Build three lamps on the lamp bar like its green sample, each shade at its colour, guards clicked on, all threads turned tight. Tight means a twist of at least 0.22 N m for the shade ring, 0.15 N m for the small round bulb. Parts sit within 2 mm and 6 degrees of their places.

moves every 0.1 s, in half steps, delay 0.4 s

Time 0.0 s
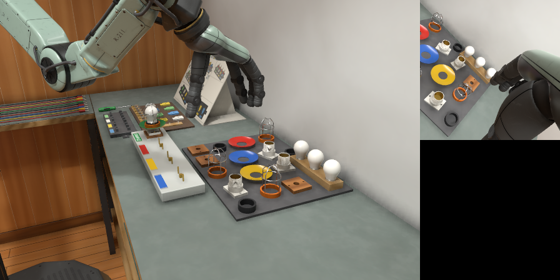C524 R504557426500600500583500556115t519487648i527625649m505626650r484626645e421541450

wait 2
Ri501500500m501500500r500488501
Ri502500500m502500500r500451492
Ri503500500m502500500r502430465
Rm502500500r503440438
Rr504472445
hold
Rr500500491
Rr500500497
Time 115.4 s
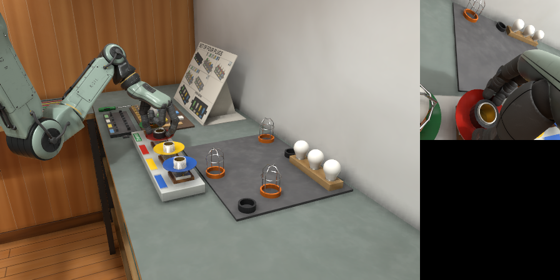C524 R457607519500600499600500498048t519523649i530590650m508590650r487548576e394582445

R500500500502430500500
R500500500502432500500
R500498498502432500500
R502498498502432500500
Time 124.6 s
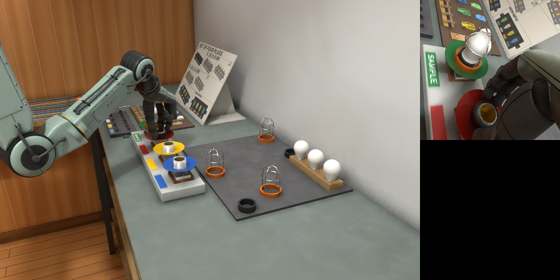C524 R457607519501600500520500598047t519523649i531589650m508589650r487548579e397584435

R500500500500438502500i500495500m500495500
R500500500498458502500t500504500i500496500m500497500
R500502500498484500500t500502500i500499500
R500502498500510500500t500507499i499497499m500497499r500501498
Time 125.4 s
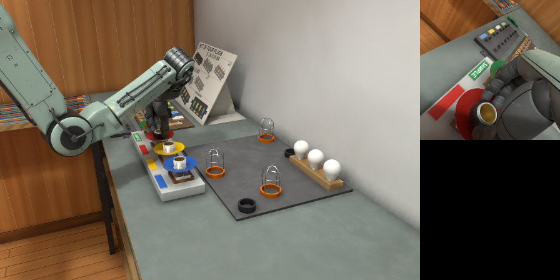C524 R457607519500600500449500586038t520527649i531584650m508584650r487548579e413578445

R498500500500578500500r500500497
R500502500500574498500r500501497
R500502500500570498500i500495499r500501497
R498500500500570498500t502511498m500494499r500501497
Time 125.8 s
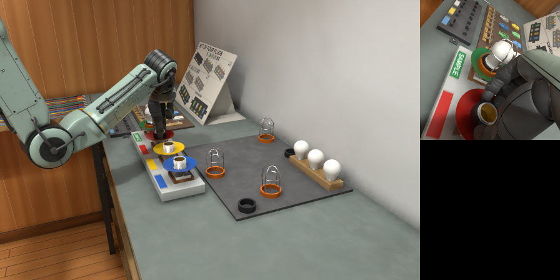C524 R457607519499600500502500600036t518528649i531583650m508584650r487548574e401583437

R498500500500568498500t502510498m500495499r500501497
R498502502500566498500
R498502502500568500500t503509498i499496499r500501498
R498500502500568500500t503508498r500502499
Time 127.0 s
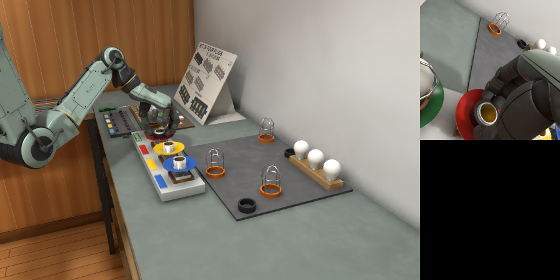C524 R457607519500600501599500487038t519527649i531583650m508584650r487552568e393583444

R500498498500422500500t500497500i500503500m500503500
R500498498502424500500t500496500i500504500m500504500
R500500500502426500500t500498500
R500500500502430500500t500499500i500503500r500498505
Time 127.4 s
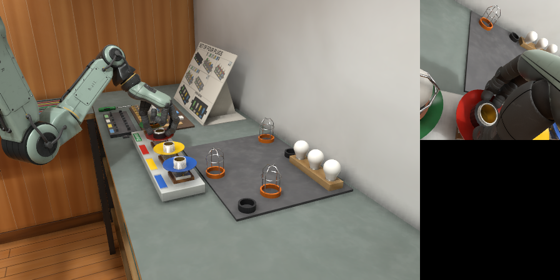C524 R457607519500600500599501512041t520526649i531585650m508586650r487552568e393583440

R500500500502432500500i500501500r500499506
R500500498502432500500r500499506
R502500500502432500500r500499506
R502500500500432500500r500498505
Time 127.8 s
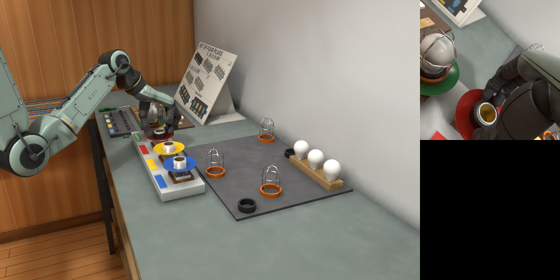C524 R457607519500600499578501563047t519523649i531589650m508589650r487551569e391585433

R502500500500430500500r500498504
R502498500500426502500
R502498500500422502500r500500501
R502500500500422502500t500502500i499497500m500497500r500500501
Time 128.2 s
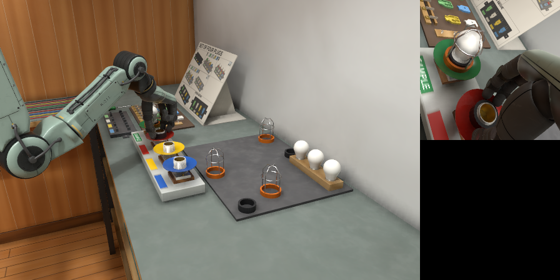C524 R457607519501600500531500595048t519523649i531590650m508589650r487549578e395584433

R500502500500424502500t500505500i500494500m500494500
R500502500500432502500i500494500
R502500500500452502500t500504500i500496500m500496500
R502500500498476502500t500501500i500499500m500498499
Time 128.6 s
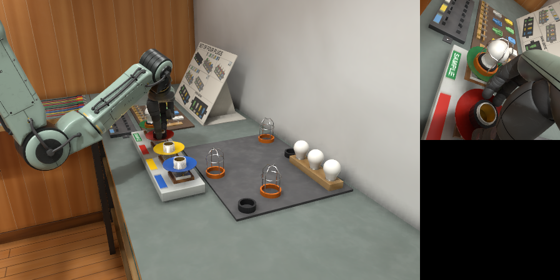C524 R457607519501600500473500596046t519523649i531588650m508588650r487548579e406582440

R500500500498502500500t500506499i499497499m500497498r500500498
R498502498500528500500t500511498i499494499m500495498r500500496
R498502498500558500500t501512497i499494498m500494498
R498500498500580500500t502513498i499493499m500493499r500500496
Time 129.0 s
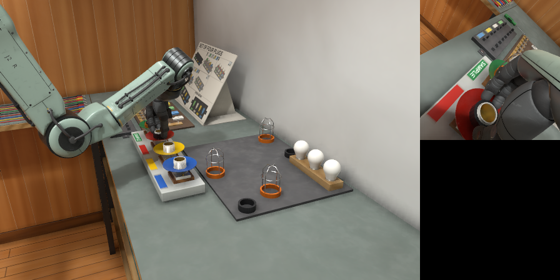C524 R457607519500600500446500584039t520526649i531585650m508584650r487548580e414578446

R498500500500584500500t502512498r500500497
R498500500500578500500r500500497
R498500500500576498500r500501497
R498500500500572498500t502511498m500494498r500501497
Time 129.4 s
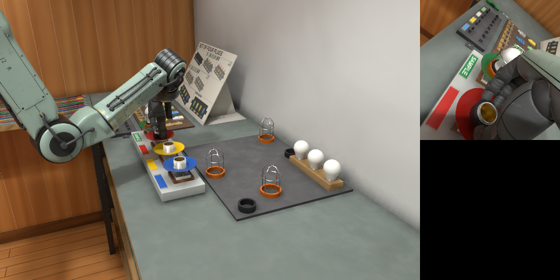C524 R457607519500600500490500600037t519528648i531584650m508584650r487548575e406582440

R498500500502568498500t502510498m500495498r500501497
R498500500500568500500t502509499i500495499m500496499r500501497
R498500502500568500500t502508499
R498500502500568498500r500501498
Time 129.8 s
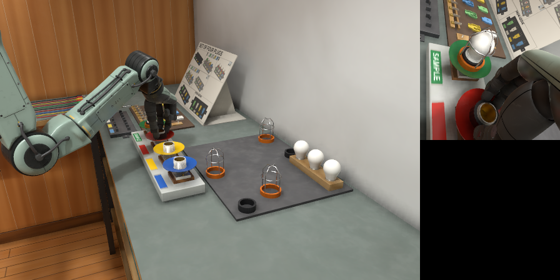C524 R457607519500600500539501592037t519527649i531583650m508583650r487549571e395584433

R498500502500568498500i499496499r500502499
R498500502500568500500t502508499m500496499
R498500502498572500500t502507499
R498500502498574500500m500497499
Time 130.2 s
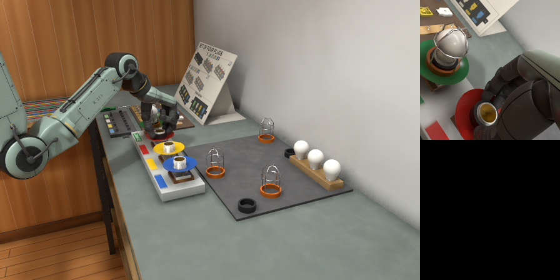C524 R457607519500600500583500556037t519527649i531583650m508583650r487551568e391585432

R498500502498576500500t500503500i500498500m500498500
R500498504500576500500t499500500i501500500m499500500
R500496504500552500500t500499500i500501500m500501500
R500498502498518500500
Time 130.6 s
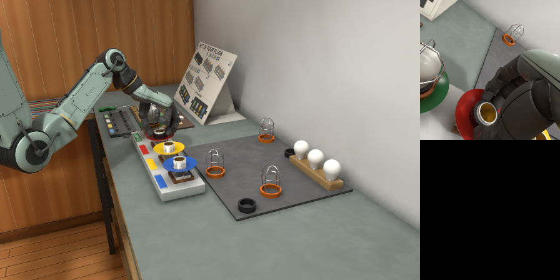C524 R457607519500600500599500512038t519527649i531584650m508583650r487552568e392584439

R500498500498498500500t501499500i499502500m500501500
Rt500498500i500502500m500501500
Rt500495500i500505500m500506500r500499501
Rt500497500m500505500r500498505
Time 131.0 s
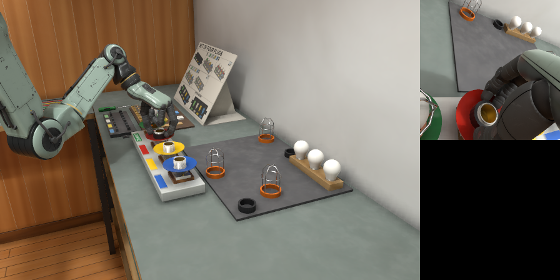C524 R457607519500600501597500475040t519526649i531585650m508585651r487552568e395581449

Rm500503500r500497508
Rr500497508
R500500500500478502500r500499506
R500498500500442502500t500501500m500499499r500500504
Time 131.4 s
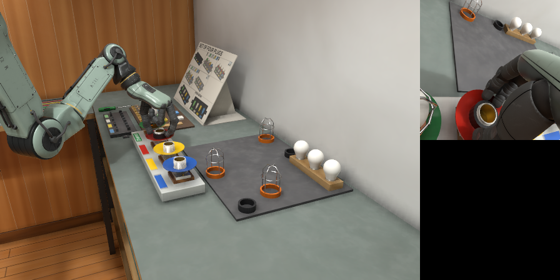C524 R457607519500600500597500477049t519522649i531590650m508590651r487550571e395582448

R500498498500424500500
R498498496502422498500
R498500498502426500500r500500501
R500500498502428500500
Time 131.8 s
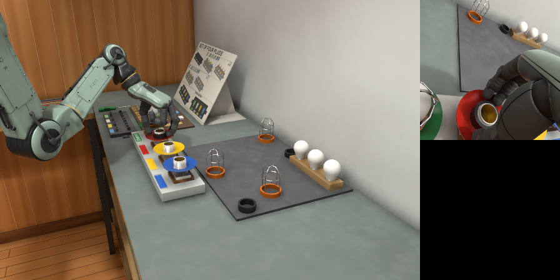C524 R457607519499600500600501497049t519522649i531590650m508590650r487548578e394583444

R502500500502430500500
R502500500502432500500
R500500498502432500500
R500500498502432500500
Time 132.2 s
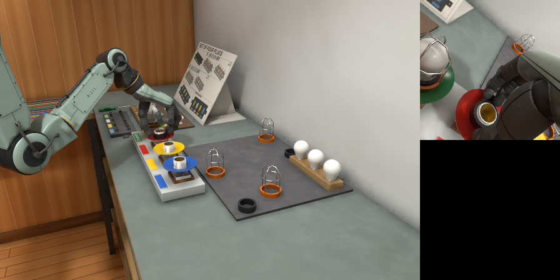C524 R457607519500600499582501557048t519523649i531590650m508589650r487549580e391585434

R502498498502432500500
R502500500500432500500
R502500500500428500500
R500500500500422502500
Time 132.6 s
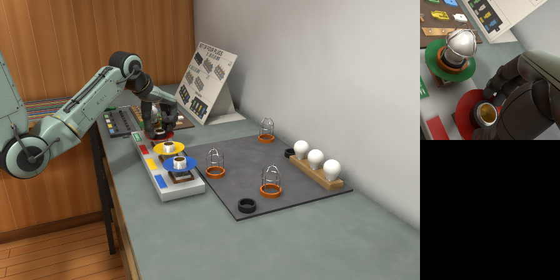C524 R457607519500600500548500588048t519523649i531590650m508589650r487549580e393584433

R502500500500422502500t500503500i500497500m501498500
R502502500500424502500t500506500i500494500m501495500
R502502500498432502500i500494500
R500500500498452502500t500504500i500495500m500495500
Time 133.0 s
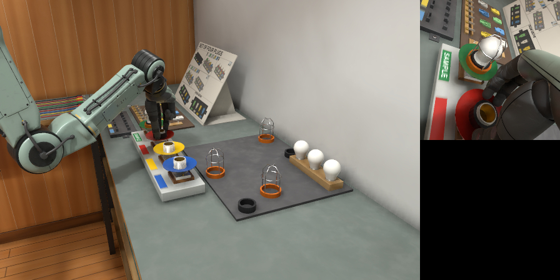C524 R457607519501600500495500600048t519523649i531590650m508589650r487549580e402583438

R500500500498476502500t500504499i500498499m499499500r500500499
R500500498500502502500t501509498i499496499m499498499r500500497
R500502498500528500500t501513497i499494498m500497498r500500496
R498502500500558500500
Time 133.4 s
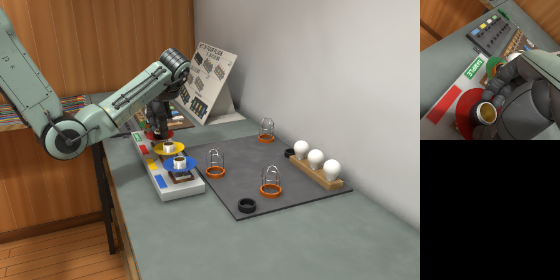C524 R457607519500600500447500585039t519527649i531585651m509584650r487549580e413578445

R498500500500580500500t501512498i499492499m500495499r500500497
R498500500500584500500r500500497
R498500500500580500500r500500497
R498500500500576498500r500500497
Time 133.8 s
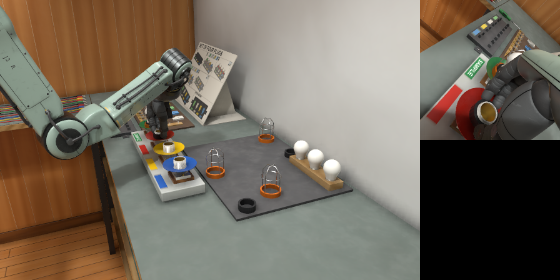C524 R457607519500600500466500594037t519529648i531585650m508584649r487549576e409580442

R498500500500572498500t502511498r500501497
R498500500500568498500t502510498i499494499m500496499r500501497
R498500500500568498500t502509498m500497499r500501497
R500500502500568500500t503508498
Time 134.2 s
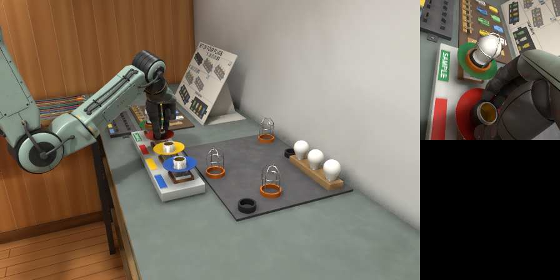C524 R457607519500600500533500595036t518529649i531584650m508584649r487549572e397584434

R500500502500566500500i500495499r500501498
R498500502500566500500r500502499
R498500502498570500500t502512498i499493498m500496499
R500500502498572500500t502513498
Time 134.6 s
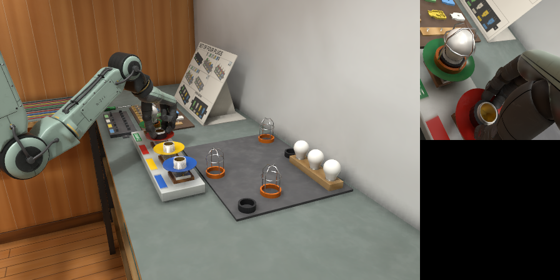C524 R457607519499600500571500571037t518528649i530584650m508584649r487550569e391585432

R500500502498574500500t502512498
R500498502498576500500t501506499i500497500m500498500
R500498502498574500500t501500500i501500500m500501500
R500496502498534500500t500499500i500501500
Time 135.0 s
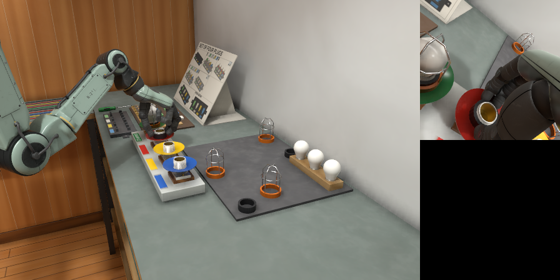C524 R457607519499600501598500519036t519528648i531584650m508583649r487552568e392584437

R500496502498470500500i500501500m500501500
R500496500500428500500t501499500i500501500m500501500
R498496496500422500500t501499500i500502500m500502500
R500498498500424500500t500496500i500504500m500504500
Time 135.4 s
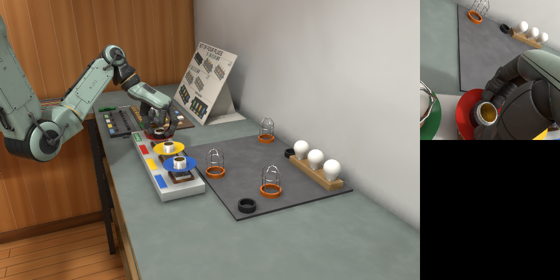C524 R457607519500600500598500482039t518527649i531585650m508585649r487552568e394582447

R500502500502426500500
R500502500502428500500i500503500m500502500r500499503
R500500500502432500500i500501500r500497507
R500498498502432500500t501500500r500497508
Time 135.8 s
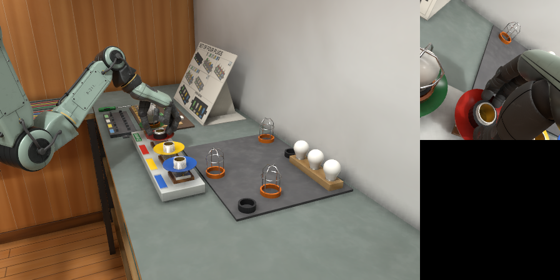C524 R457606519500600499593501536043t519525649i531588650m508587650r487552568e392584436

R502500498502432500500t501500500r500498507
R502500500500432500500r500500505
R502500500500432500500r500500503
R502500500500428500500r500500502
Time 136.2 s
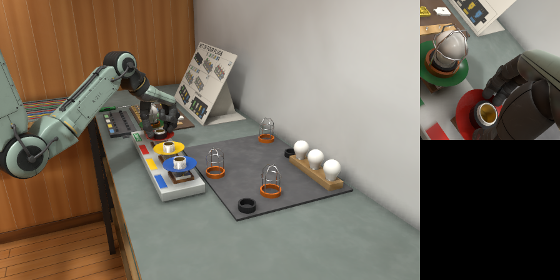C524 R457607519500600500562500578048t519523649i531590650m508589650r487549574e392585432

R500500500500424502500
R500500500500420502500t500501500i500498500m500499500
R502502500500422502500t500505500i500494500m500496500
R502502500500428502500m500495500
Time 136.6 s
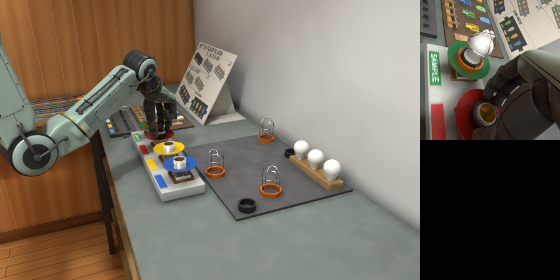C524 R457607519501600500507500600048t519523649i531590650m508589650r487548579e398584436

R500500500500446502500t500504500i500495500m500495500
R500500500498468502500t500501500i499498500m500501500
R500500500498494502500t500505499i499497499m500499499r500500499
R500502500500520500500t501510498i499495499m500497499r500500496
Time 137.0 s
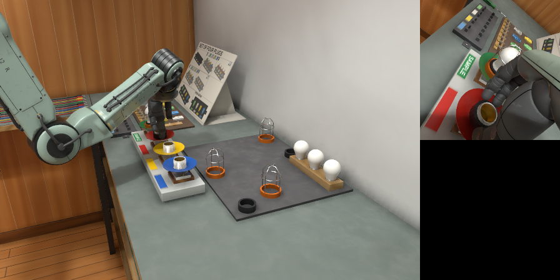C524 R457607519501600501458500591040t520526649i531586650m508586650r487548580e411580443

R500502498500550500500t500508498i500496499m500497499
R498500498500576500500t501505499m500499500r500500496
R498500500500584500500t501506499m500498499r500500497
R500500500500580500500t501507499i499495499m500497499r500500497
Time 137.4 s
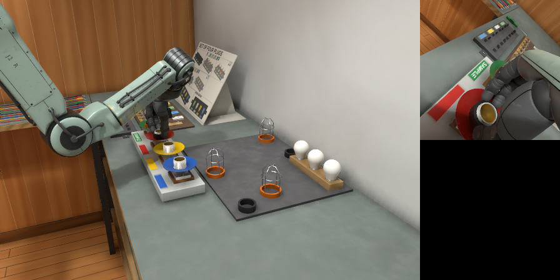C524 R457607519500600500456500590037t519528648i531584650m508584649r487549577e413579445

R500500500500576500500t501509499r500500497
R498500500500572498500t502510498i499494498m500496499r500501497
R498500500500570498500i499494499r500501497
R500500502500568498500t502512498i499492499m500495499r500501497
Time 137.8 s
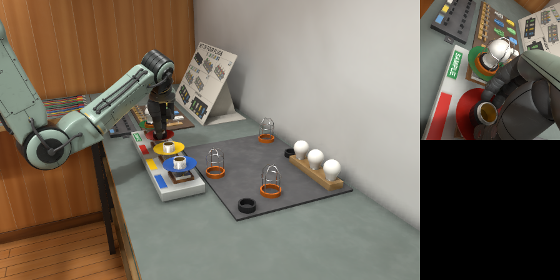C524 R457607519499600500508500600037t519528648i531584650m508584649r487549574e400583437

R500500502500566498500
R498500502500566498500r500501498
R498500502500568500500
R500500502500568500500
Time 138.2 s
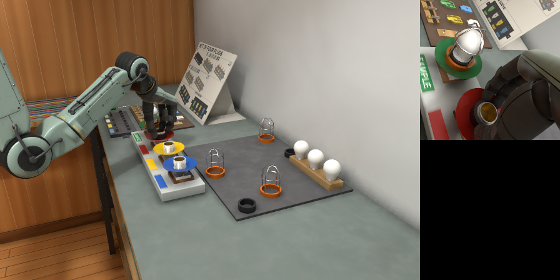C524 R457607519499600500558500581036t519528648i531584650m508584649r487550570e392585432

R500500502498570500500t502510498i499494498r499501499
R500500502498572500500m500496499
R500500502498574500500t501506499i499496499m500498499r500501500
R500498502498576500500t500501500i500499500m500499500r501499501
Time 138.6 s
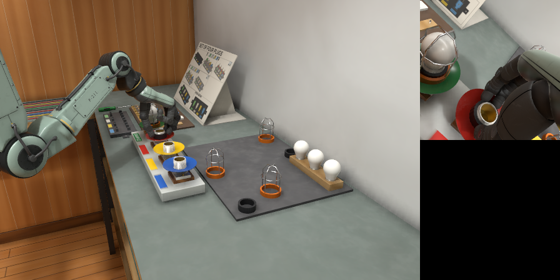C524 R457607519500600501591500542036t519528649i531583650m508583649r487551568e391585434

R500496502498564500500t500499500i500500501m500501500
R500496502498534500500i500501500
Rt501500500i500501500m500501500
Rt501500500i500502500m500501500
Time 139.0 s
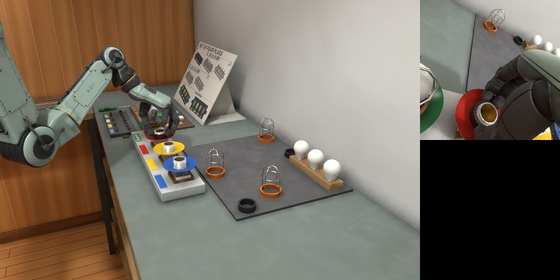C524 R457607519500600501599500487037t519527649i531584650m508584649r486551568e394582445

Rt501496500i500504500m500504500
Ri500505500m500505500r500499504
R500500500500492502500m500503500r500499506
R500500500500460502500t500499500r500499507
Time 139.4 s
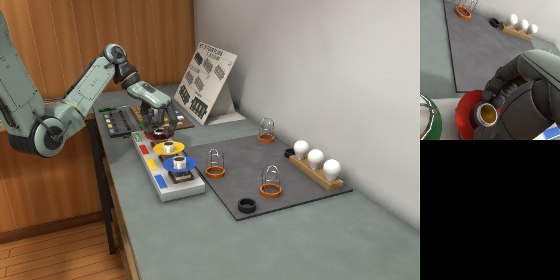C524 R457607519501600500596499473041t519526649i531586650m508585649r487550568e395581449

R500500498500430500500i499500500r500499507
R498498496500422500500
R498498498502424500500r500500503
R500500500502426498500r500500502
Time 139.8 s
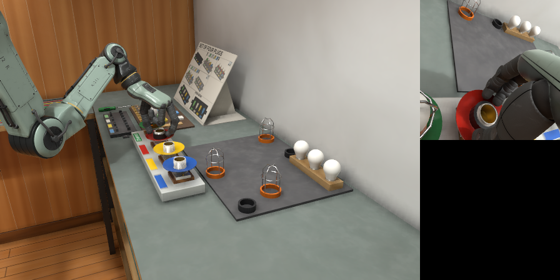C524 R457607519500600500599500485048t519522649i531590650m508589649r487549574e394582447

R502500500502428498500
R502498498502430500500
R500498498502432500500
R500500498502432500500
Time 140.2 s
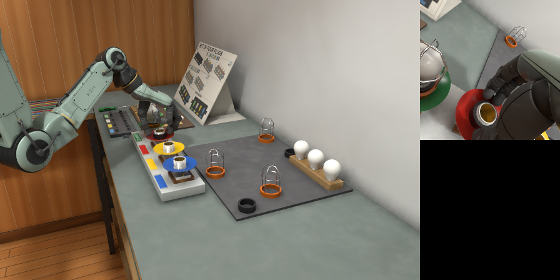C524 R457607519500600499588500548048t519522649i530590650m508589649r487548579e391584435

R502500498500432500500
R502500500500432500500
R502500500502430502500
R502500500500426502500
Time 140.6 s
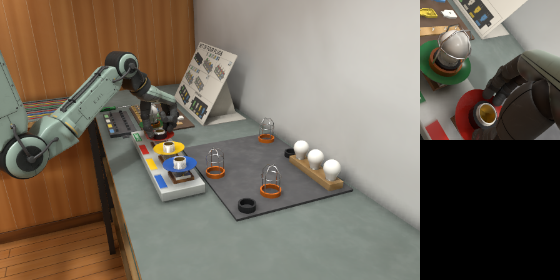C524 R457607519500600500552500585048t519522649i530590650m508589649r487548580e392585432

R502500500500422502500
R502500500500422502500t500503500i500496500m500498501
R502502500500424502500t500505500i500494500m500496501
R500502500500436500500t500505500i500494500m500495500
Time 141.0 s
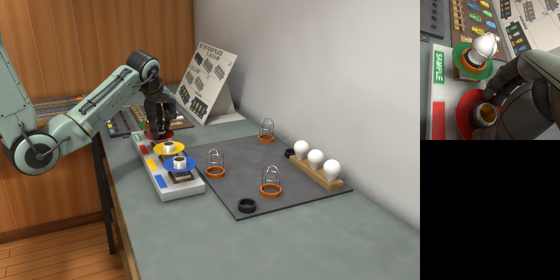C524 R457607519501600500499500600048t519522649i530590650m508589649r487548580e400583437

R500502498500456500500t500505500m500495500
R500502498498476502500t500501499i500498499m500499499
R500502500498490502500t501506499i500496499m500497499r500500498
R500502500t501511498i500493498m500495498r500500496
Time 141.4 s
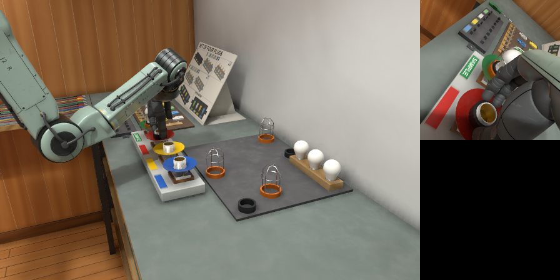C524 R457607519501600501450500587040t519526649i530585650m508585650r487548580e412579444

Rt501512498
Rt500512498i499493499m500494499r500500496
R500500500500506500500t501517496i499491498m500492498r500500497
R500502500500516500500t501519496i498489498m499491498r500500497
